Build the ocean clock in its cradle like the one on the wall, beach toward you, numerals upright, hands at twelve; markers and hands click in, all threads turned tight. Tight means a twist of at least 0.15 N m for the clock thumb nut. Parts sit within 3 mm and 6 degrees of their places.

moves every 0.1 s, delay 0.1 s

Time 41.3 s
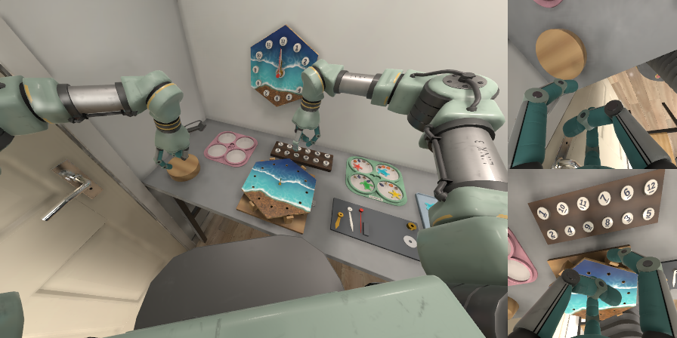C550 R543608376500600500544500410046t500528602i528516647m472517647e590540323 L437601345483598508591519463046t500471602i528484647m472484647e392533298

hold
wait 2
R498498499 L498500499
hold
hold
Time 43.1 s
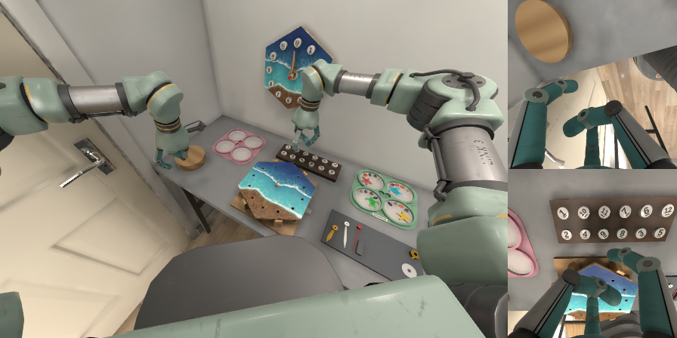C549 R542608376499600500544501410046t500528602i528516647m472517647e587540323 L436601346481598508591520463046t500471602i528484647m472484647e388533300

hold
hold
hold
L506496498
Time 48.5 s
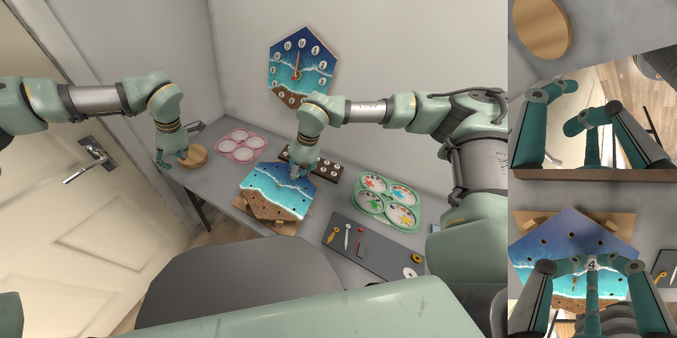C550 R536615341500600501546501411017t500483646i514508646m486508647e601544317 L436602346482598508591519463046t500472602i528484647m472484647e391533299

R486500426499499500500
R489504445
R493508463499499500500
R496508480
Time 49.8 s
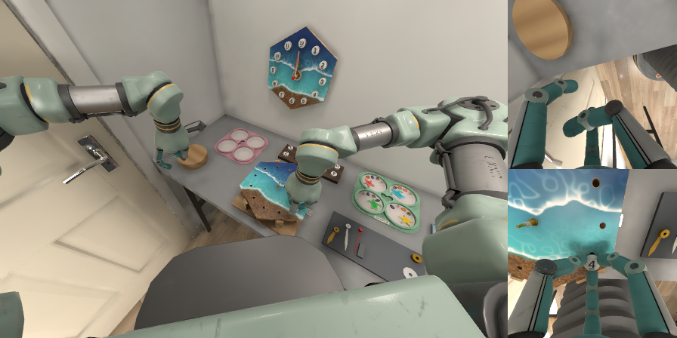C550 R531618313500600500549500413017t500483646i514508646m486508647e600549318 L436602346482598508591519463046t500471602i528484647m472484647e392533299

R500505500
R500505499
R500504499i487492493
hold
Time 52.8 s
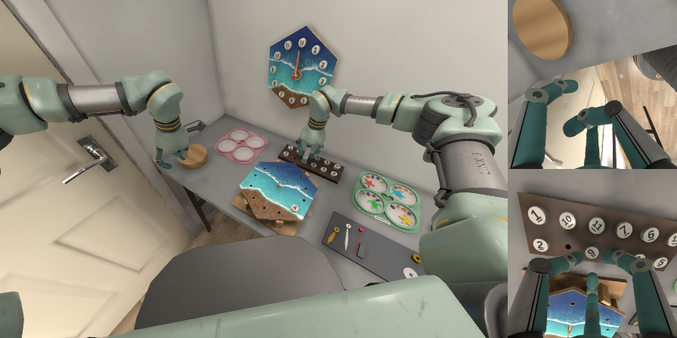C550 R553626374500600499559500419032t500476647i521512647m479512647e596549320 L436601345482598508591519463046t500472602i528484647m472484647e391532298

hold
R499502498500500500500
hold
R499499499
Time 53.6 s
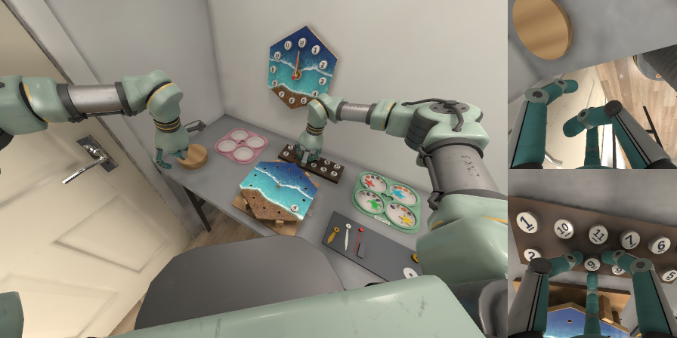C550 R553631375500600500559500419032t500476647i521512647m479512647e595552321 L436601345482598508591519463046t500471602i528484647m472484647e391532298

Rt500505500i495497500m504497500
Rt500505500i495497500m505498500
Rt500505500i495497500m505498500
R500498498t500503500i499499500m502499500
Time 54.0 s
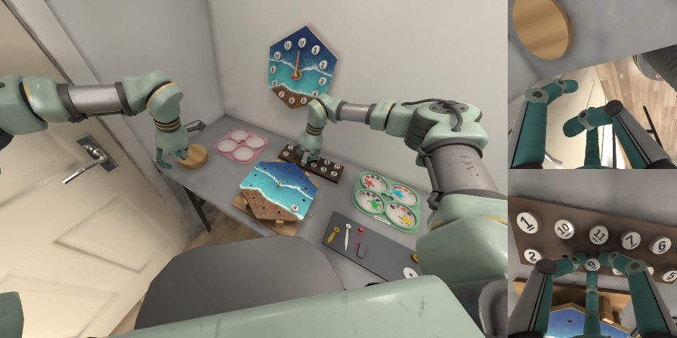C550 R553631375500600500559500419020t500482647i516509647m483509647e595552321 L436601345482598508591519463046t500472602i528484647m472484647e391532298

R500492498t500503498i494496496m505497497
R500485498500502500500t500507496i488493493m511494494
R497474498500505500500t500511494i485491491m514492492
R492466495500510500500
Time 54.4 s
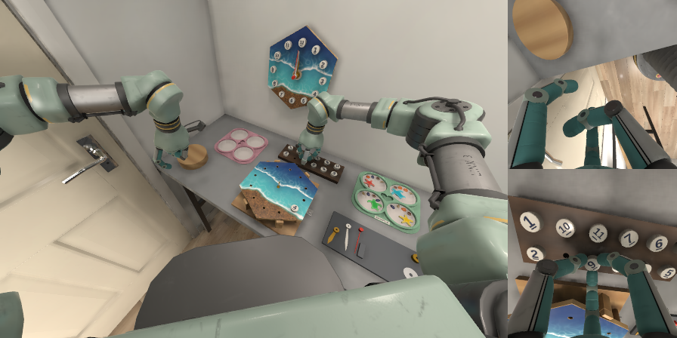C550 R553630375500600500559500419018t500483647i515508647m484509647e595551321 L436601345482598508591519463046t500471602i528484647m472484647e391532298

R478463488500515500500t500510495i486493492
R464465481500519500500
R447474473500523500500
R435483467500526500500
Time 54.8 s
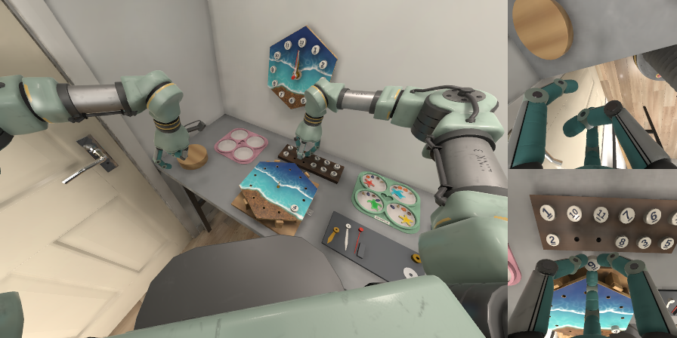C550 R546618372500600500545500411017t500484646i514508646m485508646e594546321 L436601345482598508591519463046t500472602i528484647m472484647e391532298

R428490464500527500500
R425493462500528500500
R425494462500528500500
R426495462500528500500
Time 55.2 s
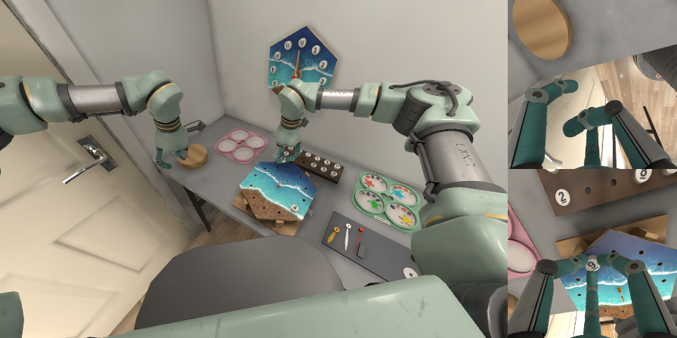C550 R524615361500600500517500401017t500484646i514508646m485508646e586545325 L436601346482598508591519463046t500471602i528484647m472484647e392532298

R433497466500525500500
R443500470500522501500
R459505478500517501500
R474508485500512501500
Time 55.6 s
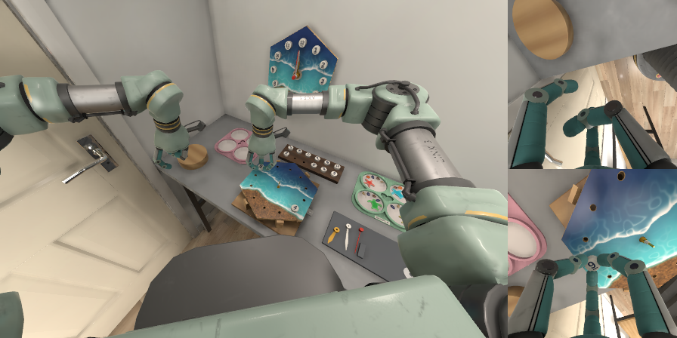C550 R503615351500600500490500400017t500484646i514508646m485508646e571546330 L437601345482598508591519463046t500472602i528484647m472484647e392532299

R487507492
hold
R499501498
hold
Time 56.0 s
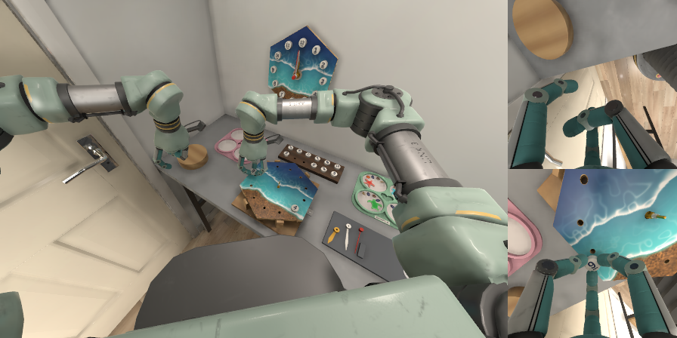C550 R498617349500600500483500402017t500484646i514508646m485508646e566549331 L437601345482598508591519463046t500471602i528484647m472484647e392532298

hold
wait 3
R501499500
hold
hold
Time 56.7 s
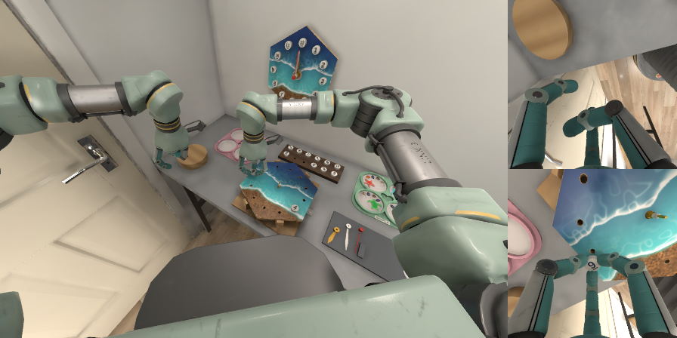C550 R498617349500600500483500402017t500484646i514508646m485508646e566549331 L437601345482598508591519463046t500471602i528484647m472484647e392532298

R501499499
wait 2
R505501500
R509503501
R509505501
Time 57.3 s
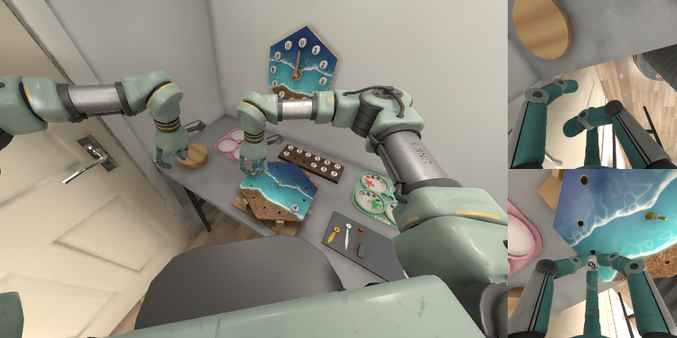C550 R499617349500600500483500402017t500484646i514508646m485508646e566549331 L437601345482598508591519463046t500471602i528484647m472484647e392532298

R506505500
R503505499
R501505499
R500505499
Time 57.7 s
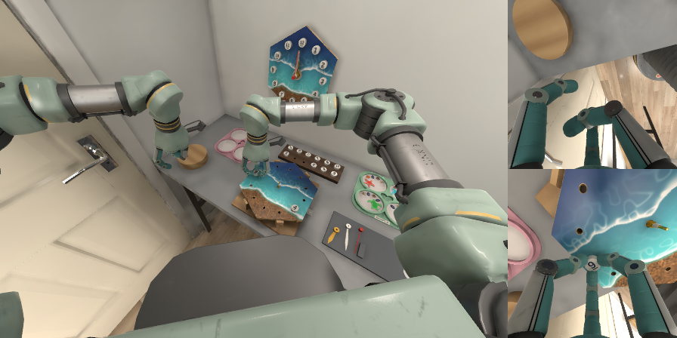C550 R501619350500600500483500402017t500484646i514508646m485508646e568551331 L437601345482598508591519463046t500472602i528484647m472484647e392532298

R500504499
hold
Ri487492494
hold
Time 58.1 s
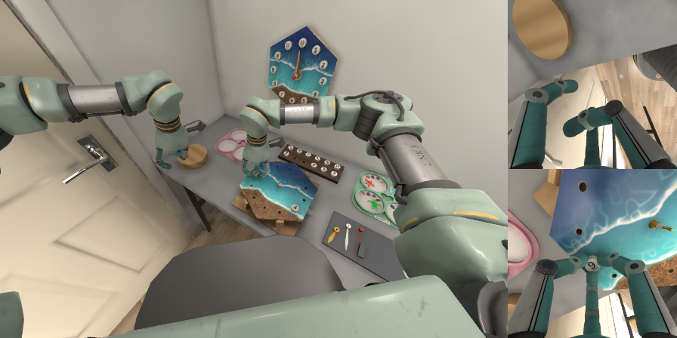C550 R501621350500600500483500402017t500484646i514508646m484508646e568552331 L437601346482598508591519463046t500471602i528484647m472484647e392532299

hold
hold
Rt500505498i493496497m507496497
R501500499t500501500i500500499m501500500
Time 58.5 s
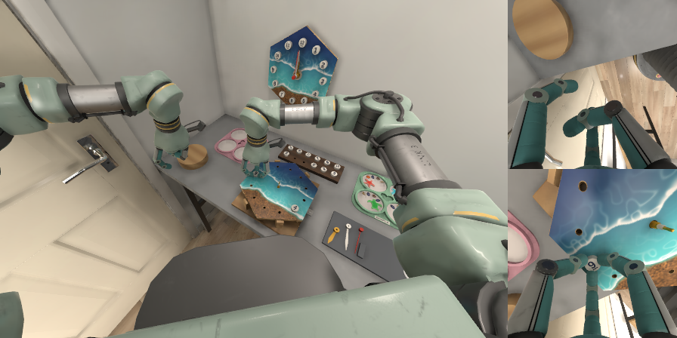C550 R501621350500600500483500402017t500484646i514508647m485508646e568552331 L437601345482598508591519463046t500471602i528484647m472484647e392532298

R501499499t500499500i501501500m499501500
R501497499t500497500i502501500m498501500
R501490499t500496500i503502500m497502500
R503484501t500494500i506503500m495503500
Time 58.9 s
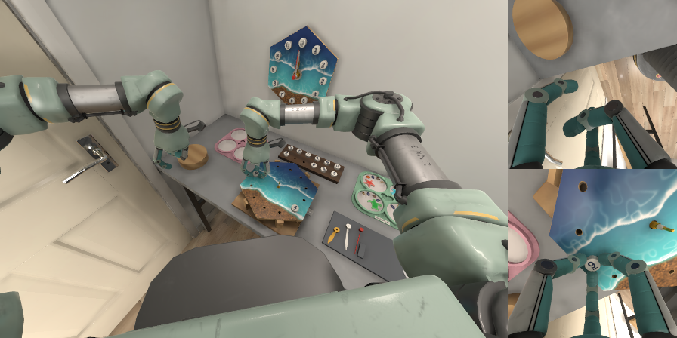C550 R501621350500600500483500402022t500481646i516510647m482510647e568552331 L437601345482598508591519463046t500472602i528484647m472484647e392532298

R510482510500499500500m496502500
R521484521500497500500i503502500m498501500
R534490536500495500500
R545495547500494500500
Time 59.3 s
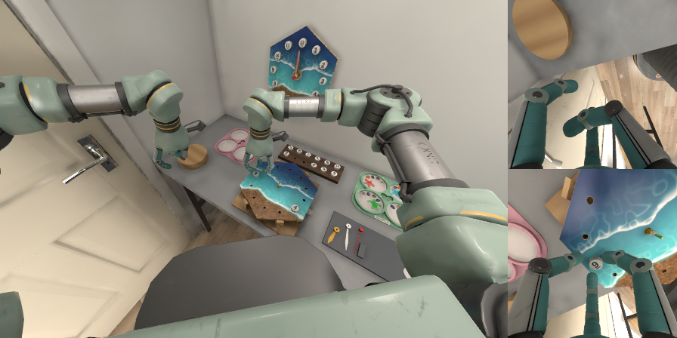C550 R504616354500600500484500401032t500476646i521512647m479512647e570549331 L437601346482598508591519463046t500471602i528484647m472484647e392532299

R553499556500492500500
R559502561500492500500
R560507563500491500500
R557513560501491500500
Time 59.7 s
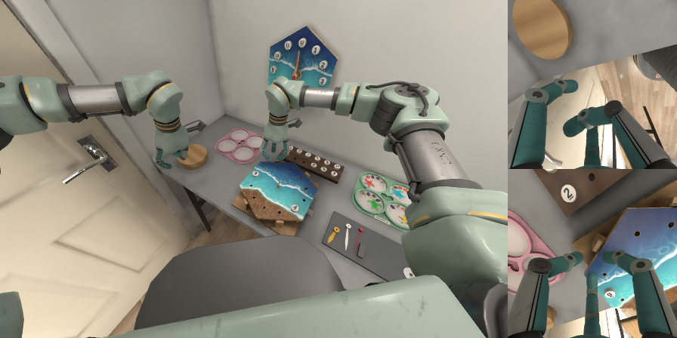C550 R520616371500600499492499400032t500476646i521512647m479512647e576547329 L436601346482598508591519463046t500472602i528484647m472484647e392532298

R545525547501492500500
R531535531501493499500
R517536516
R508530506
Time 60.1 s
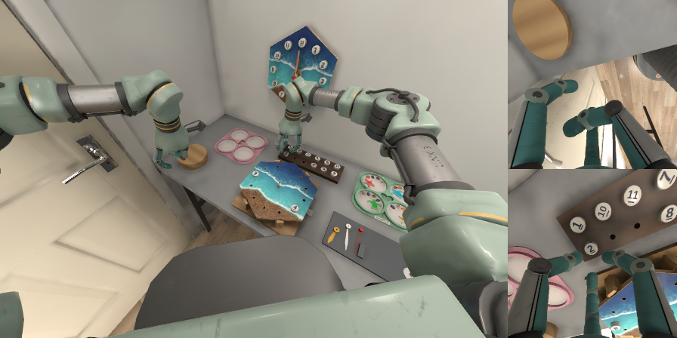C550 R534624386500600499501499400032t500476646i521512647m479512647e575551329 L436601345482598508591519463046t500471602i528484647m472484647e391532298

R503518501501499500500
hold
hold
hold
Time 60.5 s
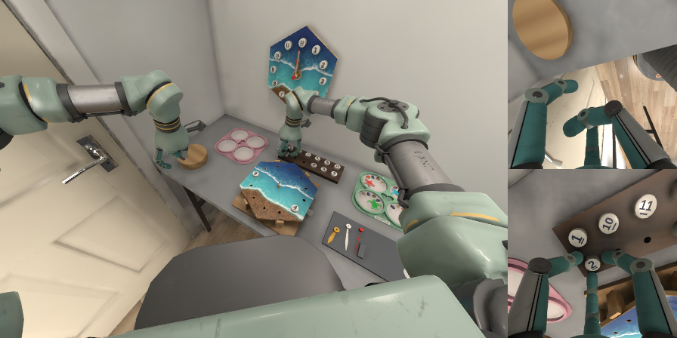C550 R536631387500600500502500400032t500476646i521512647m479512647e574556329 L437601345482598508591519463046t500472602i528484647m472484647e392532298

hold
hold
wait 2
R499498498
hold
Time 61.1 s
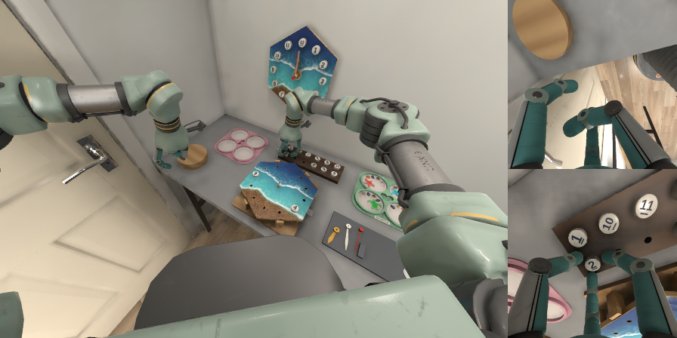C550 R535631387500600500502500400032t500476646i521512647m479512647e574556329 L436601345482598508591519463046t500472602i528484647m472484647e392532298

hold
R499499497t500504501i495497500m505498500
hold
Rt500505500i495497500m505497500
R500499498t500506500i495497500m505497500
Rt500506500i495497500m505497500
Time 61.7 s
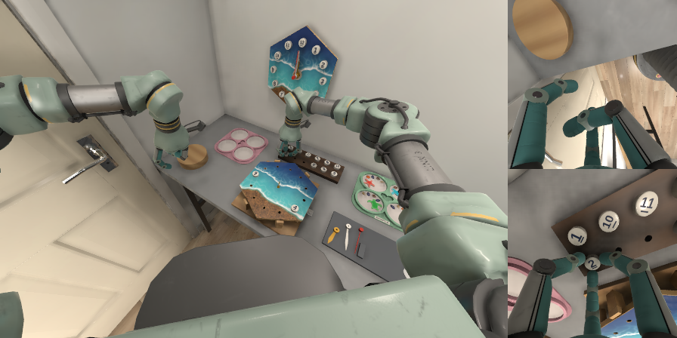C550 R535631387500600500502500400023t500480647i517510647m483510647e574556329 L437601345482598508591519463046t500471602i528484647m472484647e392532298

R500498498t500501500i499499500m505497500
R500491498t500504498i494496497m506497497
R500484498t500509495i489493493m510494493
R501472495t500511494i486492492m512493492
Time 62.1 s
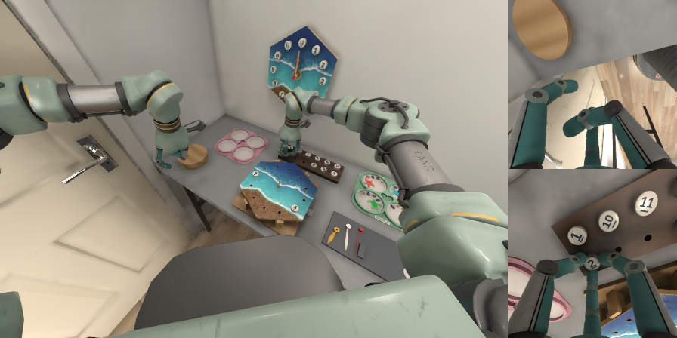C550 R535631387500600500502500400019t500482648i515509648m485509648e574556329 L437601345482598508591519463046t500471602i528484647m472484647e392532298

R502464487500501500500t500509496i489494494m509494495
R505462469500502500500
R508466449
R511475431500503500500i490494495
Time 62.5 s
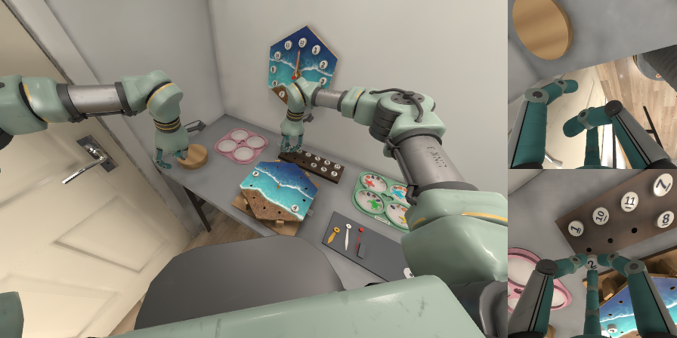C550 R535621384500600500501500400018t500483647i514509647m486508646e579550328 L437601345482598507591519463046t500472602i528484647m472484647e392532298

R512484419t500509496i489493494m511494494
R513490413499503500500t500511495i488492493m512493493
R513493411499503500500i486492492m513492492
R512496417499503500500m513492493
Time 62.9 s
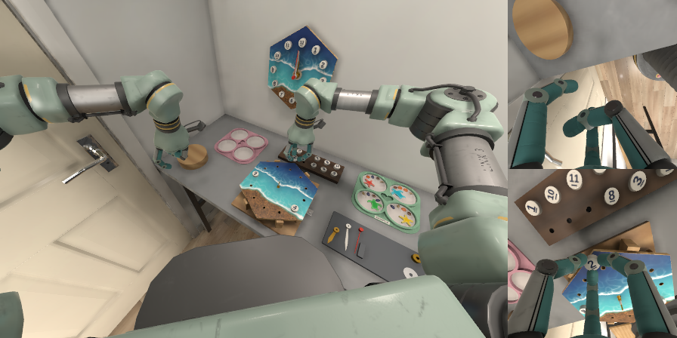C550 R539615361500600501499501400017t500483647i514508647m486508646e596545320 L436601345482598508591519463046t500471602i528484647m472484647e391532298

R510499427t500512494
R507504446499502500500
R504508464
R502507481
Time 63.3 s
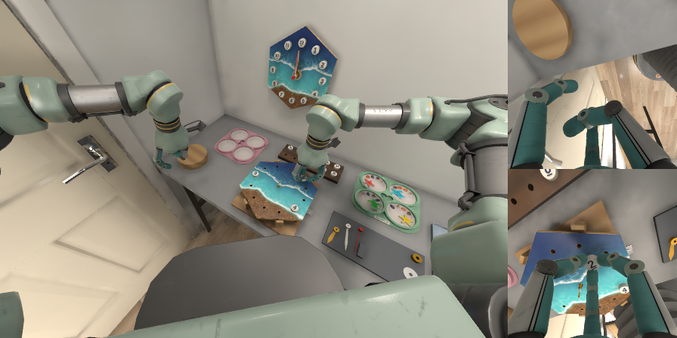C550 R542615338500600501496501400017t500483646i514509647m486508646e607546313 L436601346482598508591519463046t500472602i528484647m472484647e391532299

hold
R500501496
hold
hold
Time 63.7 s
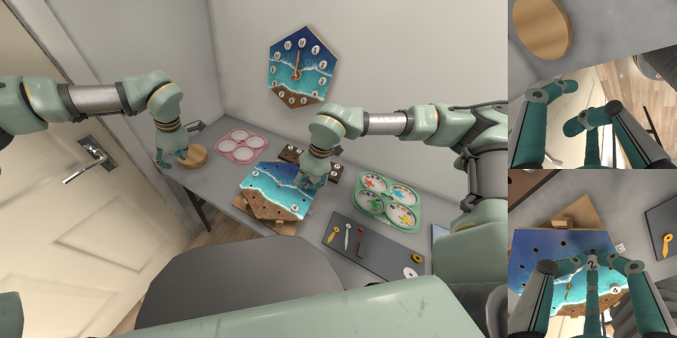C550 R543617333500600500495500400017t500483646i514509647m486508646e609547312 L436601346482598507591519463046t500471602i528484647m472484647e391532299

hold
R503501501500501500500
R506503503500502500500
R507505503
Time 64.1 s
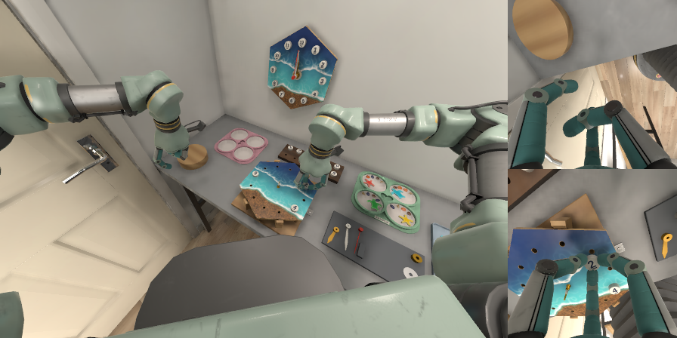C550 R543617333500600500495500400017t500483646i514509647m486508646e609548312 L436601346482598508591519463046t500471602i528484647m472484647e391532299

R504505501
R502505500
R500505499
R499505499t500511495i487491492
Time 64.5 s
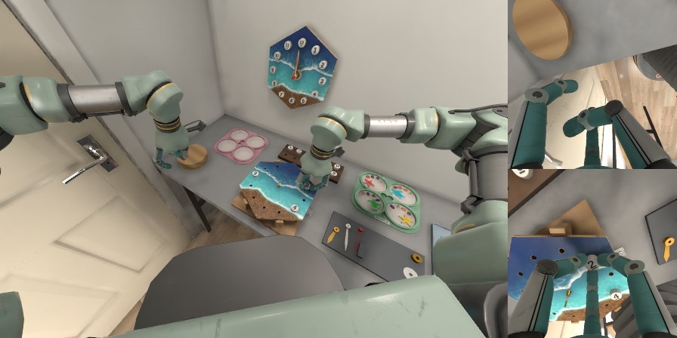C550 R545619334500600500493500400017t500483646i514509647m486508646e610549311 L436601346482598508591519463046t500472602i528484647m472484647e391532299

R499504499
hold
hold
hold
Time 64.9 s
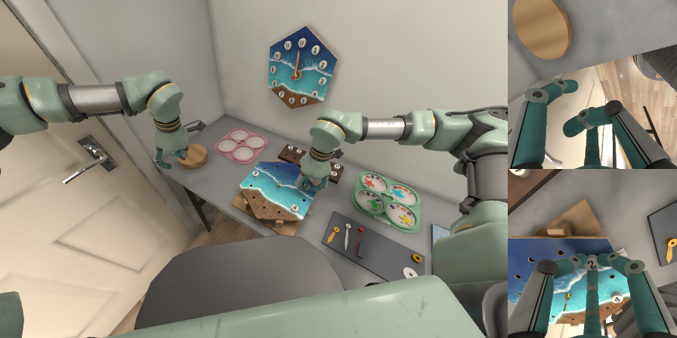C550 R545621334500600500493500400017t500483646i514508646m486508646e610550311 L436601346482598508591519463046t500471602i528484647m472484647e391532299

hold
hold
R500499499t500508496i490493494m509494495
R500500499t500503499i496498499m503498499
R500499499t500499500i501500500m499500500
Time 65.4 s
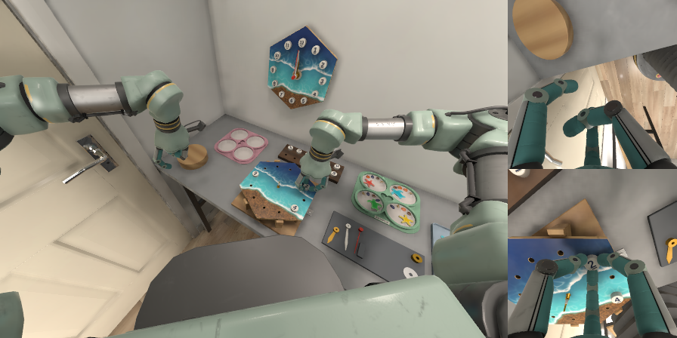C550 R545621334500600500493500400017t500483646i514508647m486508646e610550311 L436601346482598508591519463046t500472602i528484647m472484647e391532299

R500497499t500498500i502501500m498501500
R500490499t500497500i503501500m497502500
R501483502500498500500t500496500i503502500m497502500
R507481513500492500500t500495500i505503500m495503500
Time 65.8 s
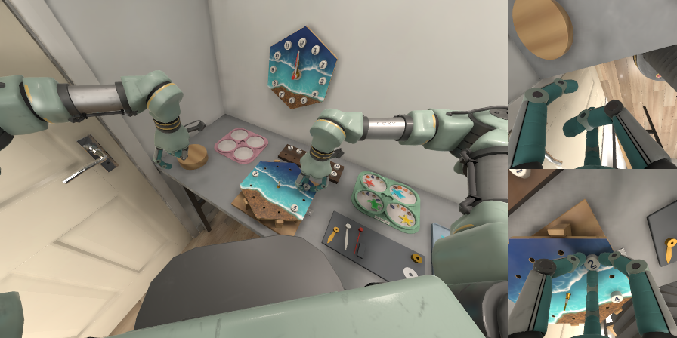C550 R545620334500600500493500400023t500480647i517510647m483510647e610549311 L436601346482598508591519463046t500471602i528484647m472484647e391532299

R513484527500485500500
R522491546500477500500
R529498560500470500500
R535505571501465500500
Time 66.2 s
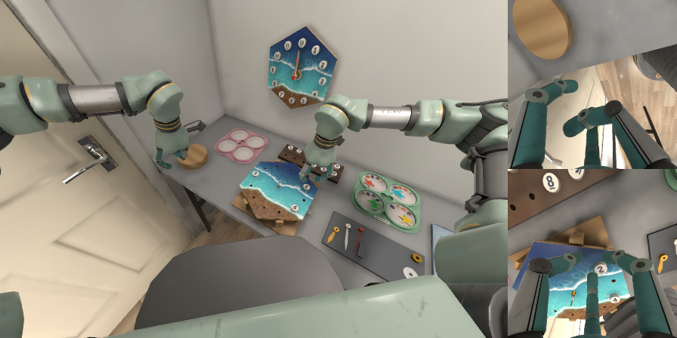C550 R549616344500600499510499401033t500476647i521512647m479512647e610546310 L436601346482598508591519463046t500471602i528484647m472484647e391532299

R536512572501463500500
R530525559501465500500
R521535541501470500500
R512537522501479500500
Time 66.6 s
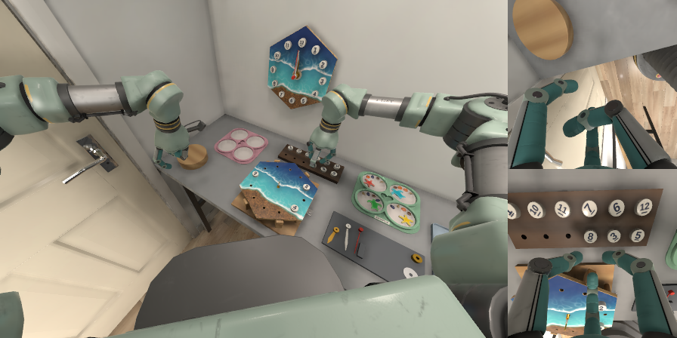C550 R559619363500600499542499409033t500475647i521512647m479512647e607546313 L436601346482598508591519463046t500471602i528484647m472484647e391532299

R505531509501487500500
R502519503
R500509500
hold
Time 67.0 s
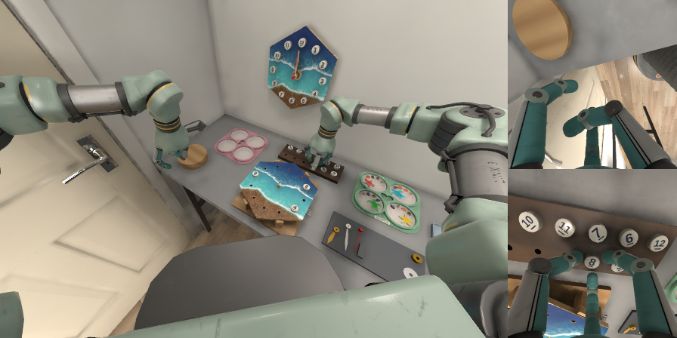C550 R562630369500600499559500419033t500475647i521512647m479512647e604551315 L436601345482598508591519463046t500471602i528484647m472484647e391532298

hold
hold
hold
hold
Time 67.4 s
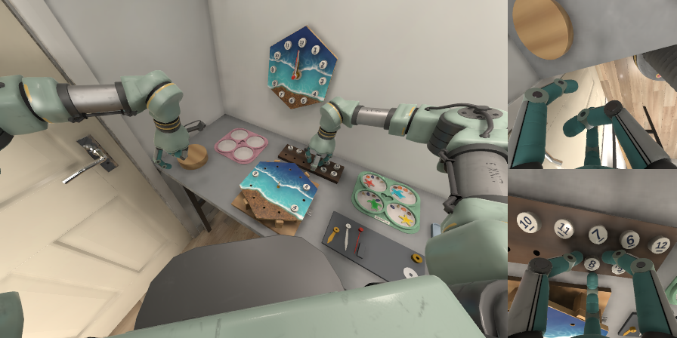C550 R562631369500600500559500419033t500475647i521512647m479512647e604552315 L436601346482598508591519463046t500472602i528484647m472484647e391532298

R499499498t500505500i495497500m504497500
hold
Rt500505500i495497500m504497500
R499499499t500505500i495497500m505497500
Rt500505500i495497500m505498500
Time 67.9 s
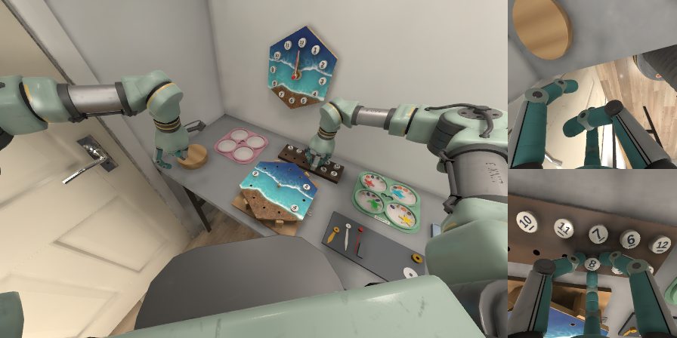C550 R562631369500600500559500419023t500481647i517510647m482510647e604552315 L436601346482598508591519463046t500471602i528484647m472484647e391532299

R499498499t500505500i495497500m505498500
R499491498t500503499i495497498m504498498
R498482498500499500500t500506496i490494494m509494495
R494469496500498500500t500510494i485491490m514491491
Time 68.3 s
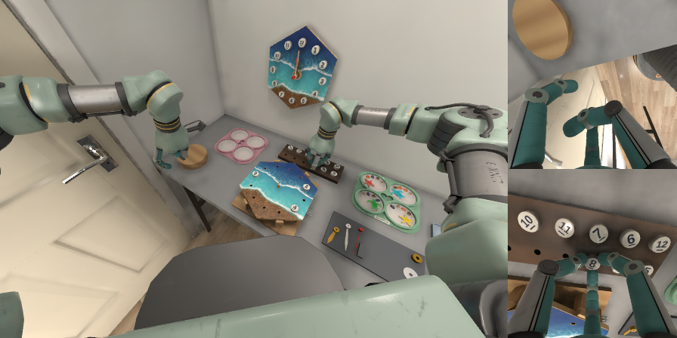C550 R562630369500600500559500419019t500483647i515509648m484509647e604552315 L436601346482598508591519463046t500471602i528484647m472484647e391532299

R487461492500497500500t500511494
R468462482500496500500i487492492m514493492
R449468472500495500500
R432479463500493499500
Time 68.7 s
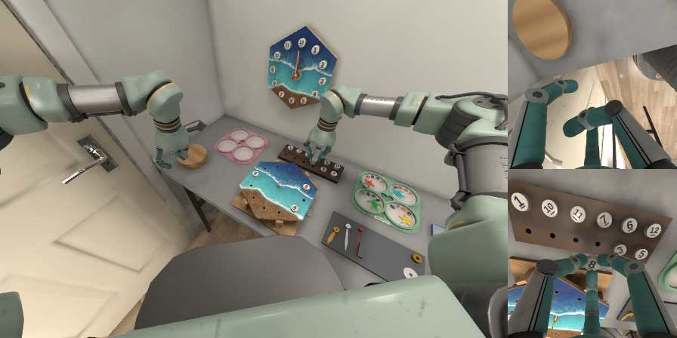C550 R556620366499600500562500421017t500483646i514508646m485508646e604546315 L436601346482598508591519463046t500472602i528484647m472484647e391532299

R423486459500493499500m513493493e464489521
R418492456500493500500
R416494456500493500500
R416495455500493501500
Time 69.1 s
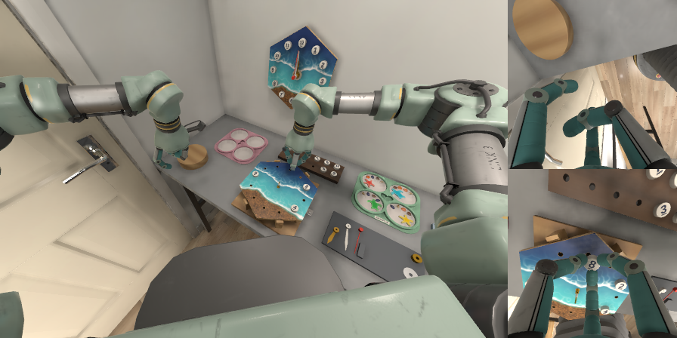C550 R533615354500600500567500426017t500483646i514508646m485508646e595543320 L436602346482598508591519463046t500471602i528484647m472484647e392533299

R417495455500493500500
R423496458500493500500
R432499462500494500500
R449505472499495501500
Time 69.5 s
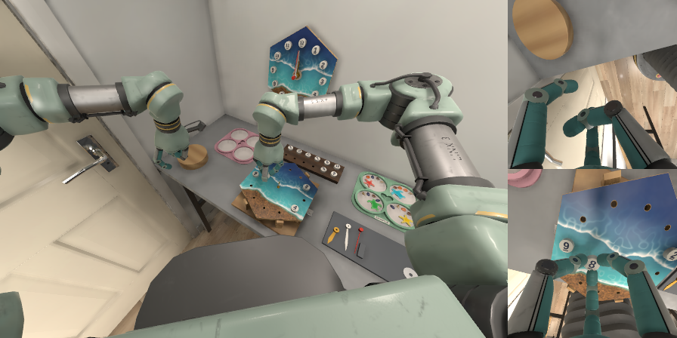C550 R507614341501600501573500432017t500483646i514508646m485508646e577542328 L437602346482598508591519463046t500472602i528484647m472484647e392533299

R467509480
R483508490500498501500
R493504495
hold
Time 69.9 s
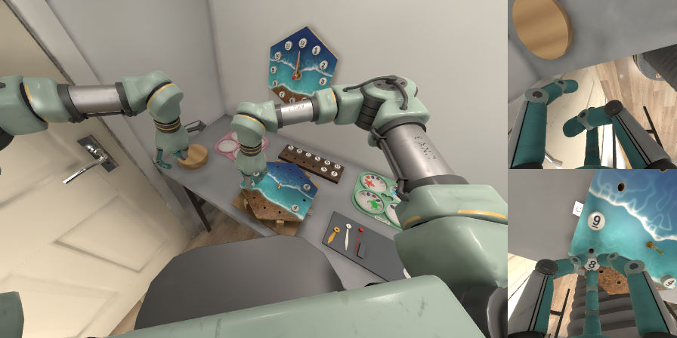C550 R496617336500600500575500434017t500483646i514508646m485508646e565544331 L437602346482598508591519463046t500471602i528484647m472484647e392533299

hold
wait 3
R501499499
R502499499
hold
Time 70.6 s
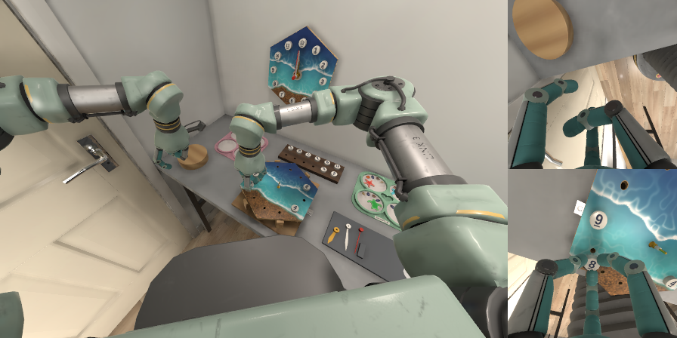C550 R495617335500600500576500435017t500483646i514508646m485508646e565545331 L437602346482598508591519463046t500471602i528484647m472484647e392533299

hold
hold
hold
R501501504
R502503508
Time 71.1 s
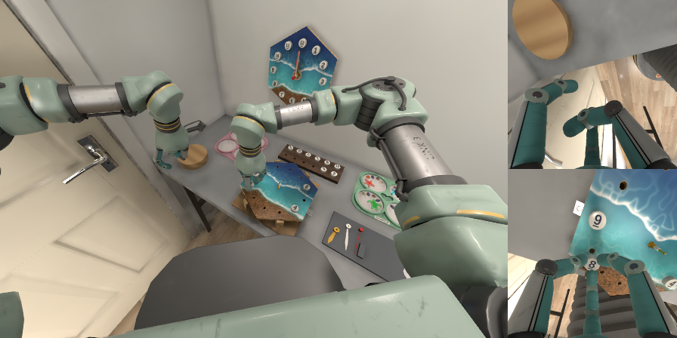C550 R496617335500600500576500435017t500483646i514508646m485508646e565545331 L437602346482598508591519463046t500472602i528484647m472484647e392533299

R503505508
R502506505
R501506501
R501505499
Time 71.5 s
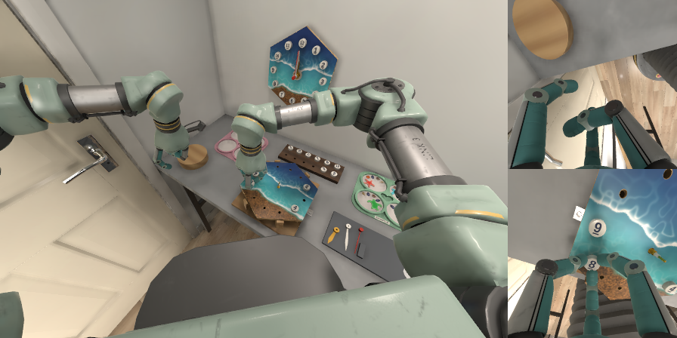C550 R496619338500600500576500435017t500483646i514508646m485508646e565546331 L437602346482598508591519463046t500471602i528484647m472484647e392533299

R500505499
R501504499
hold
Ri487492493m513492493
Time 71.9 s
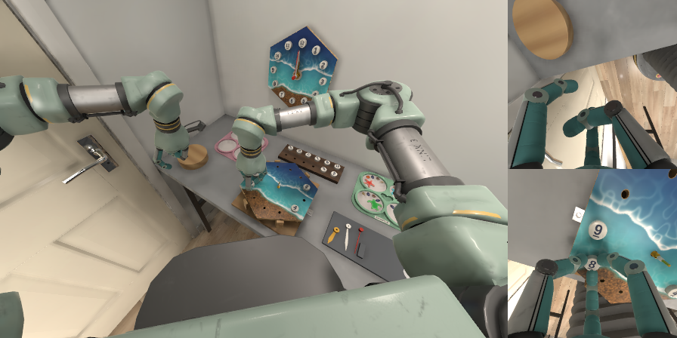C550 R496621338500600500576500435017t500483646i514508646m485508646e565547331 L437602346482598508591519463046t500471602i528484647m472484647e392533299

hold
hold
R500500499t500508497i490494495m510494495
Rt500503499i497498499m503498499
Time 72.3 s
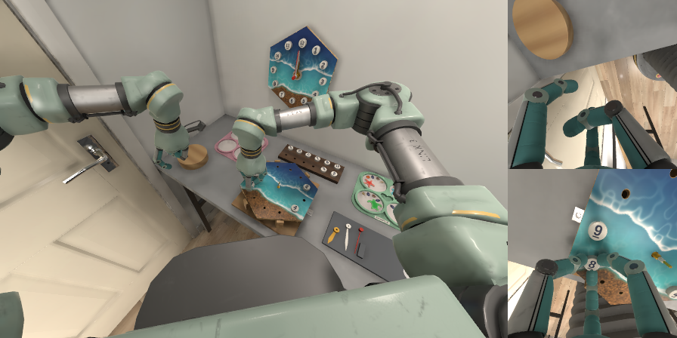C550 R496621338500600500576500435017t500483646i514508646m485508646e565547331 L437602346482598508591519463046t500472602i528484647m472484647e392533299

R500499499t500499500i501500500m499500500
R501497499t500498500i502501500m498501500
R501490499t500497500i503501500m497502500
R503481500t500496500i503502500m497502500
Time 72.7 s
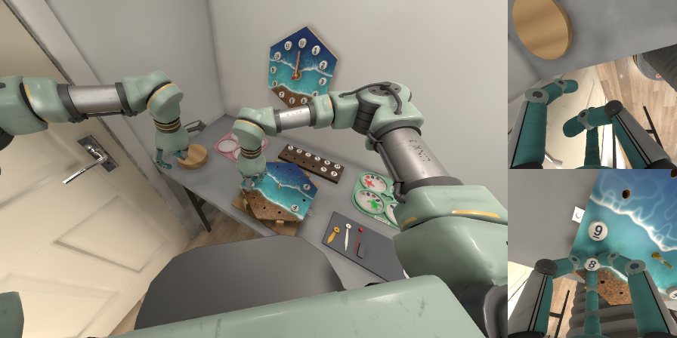C550 R496621338500600500576500435021t500481647i516509647m483509647e565547331 L437602346482598508591519463046t500471602i528484647m472484647e392533299

R513474503500501500500t500495500i505503500m496503500
R526472507500502500500
R547478514500504500500
R564486521500505500500
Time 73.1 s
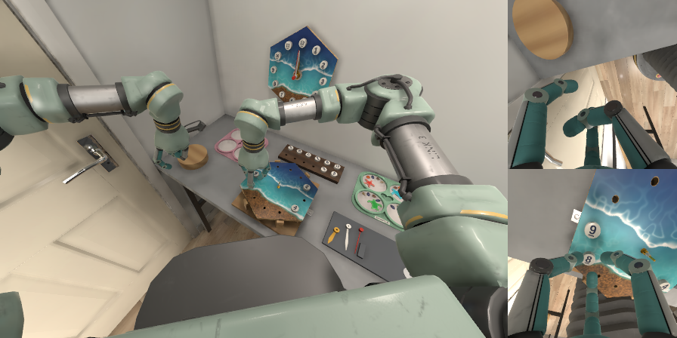C550 R498616338500600500575500434029t500477647i519511647m480511647e568543330 L437602345482598508591519463046t500472602i528484647m472484647e392533299

R579493526500506500500
R586497529500506500500
R589498529500506500500
R590499529500507500500
